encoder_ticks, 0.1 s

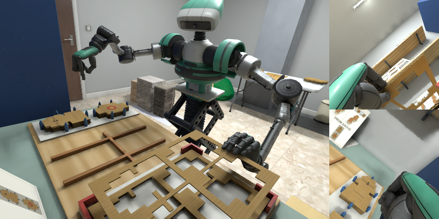R joints 81 35 -56 88 48 -74 39, 659 -128 1066, 18 9 -98, 98 10 18, 0, tips 21 44 80, 17 48 124, 6 44 75, -10 40 67, -22 39 60. L joints 28 76 -62 77 73 86 -3, 510 477 977, 99 -11 12, 14 16 -98, 0, tips 15 -40 124, 20 -53 126, 4 -53 125, -13 -49 123, -28 -48 109. Torso joints 245. Base. Camera 956 642 1279, -66 -63 -41, -71 70 8
2974,2448,1414,3052,2598,1207,2493,0,21,44,80,17,48,124,6,44,75,-10,40,67,-22,39,60,2363,2910,1342,2925,2878,3032,2018,0,15,-40,124,20,-53,126,4,-53,125,-13,-49,123,-28,-48,109,245,0,0,2048

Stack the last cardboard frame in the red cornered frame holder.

2974,2448,1414,3053,2598,1207,2493,0,21,45,80,17,47,125,6,43,75,-10,40,67,-22,39,60,2356,2928,1339,2951,2892,3002,2018,0,15,-57,117,19,-39,121,4,-52,125,-12,-46,122,-28,-48,109,245,0,0,2048
